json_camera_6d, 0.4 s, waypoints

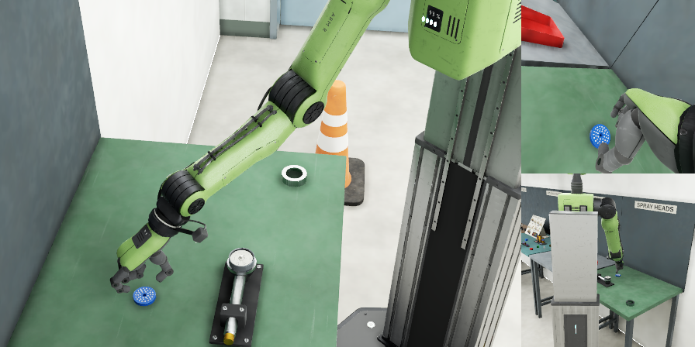R -231 222 1539, 0 76 65, -90 28 -33, 34, tips 16 13 110, 15 80 111, 6 43 74, -10 40 66. Camera 1207, 0 -76 -65
{"arm": {"position": [-0.231, 0.222, 1.539], "rotation": [0.428, 0.589, -0.685, -0.904, 0.276, -0.327], "gripper": 0.034, "thumb": [0.016, 0.013, 0.110], "index": [0.015, 0.080, 0.111], "middle": [0.006, 0.043, 0.074], "ring": [-0.010, 0.040, 0.066]}}

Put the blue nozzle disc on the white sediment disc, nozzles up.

{"arm": {"position": [-0.231, 0.252, 1.567], "rotation": [0.436, 0.587, -0.682, -0.900, 0.281, -0.333], "gripper": 0.034, "thumb": [0.015, 0.013, 0.110], "index": [0.015, 0.080, 0.111], "middle": [0.006, 0.043, 0.074], "ring": [-0.010, 0.040, 0.065]}}
